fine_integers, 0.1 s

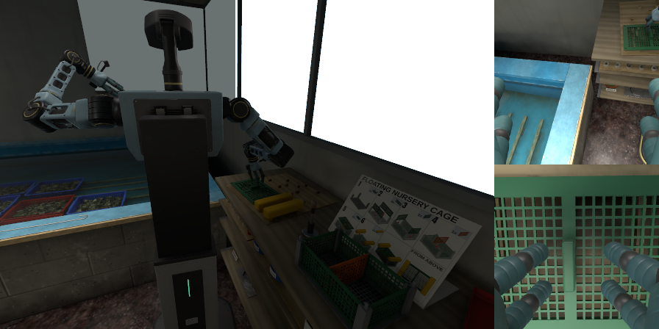R 374 -427 90, 5 -23 -97, -97 -23 0, 44, tips 18 -30 131, 19 30 131, -19 30 131, -19 -30 131. L 493 275 588, 37 -71 -60, -93 -33 -17, 112, tips 19 66 131, 19 -66 131, -19 -66 131, -19 66 131. Base. Camera -813 -35 641, 91 -25 -34, -26 -97 2
37406,-42697,9001,23343,-18475,2825,4384,1825,-2997,13110,1857,3007,13124,-1857,2959,13084,-1857,-3003,13074,49346,27550,58816,19968,-15328,11351,11170,1857,6611,13104,1857,-6615,13100,-1857,-6615,13100,-1857,6615,13100,0,0,0

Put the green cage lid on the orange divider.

38298,-41615,8755,23478,-18480,2710,4427,1822,-3055,13083,1857,3056,13100,-1857,3035,13117,-1857,-2990,13049,49301,27549,58838,19961,-15342,11358,11170,1857,6612,13103,1857,-6616,13100,-1857,-6616,13100,-1857,6616,13100,-1,0,1
